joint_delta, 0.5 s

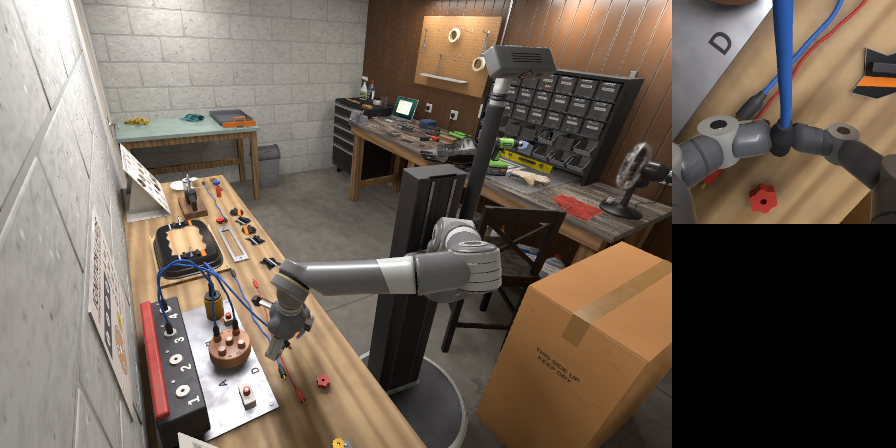R joints 31 68 -78 93 32 82 85, 125 -585 99, -25 -4 -97, -69 71 15, 10, tips 0 -19 157, 30 102 173, 0 14 159, -30 105 172. Torso joints 791. Base. Camera 789 -747 867, -79 36 -49, 38 92 5

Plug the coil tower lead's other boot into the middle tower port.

R485589400421473504678490t500518490i500493503m500473482r500492504 B500500500
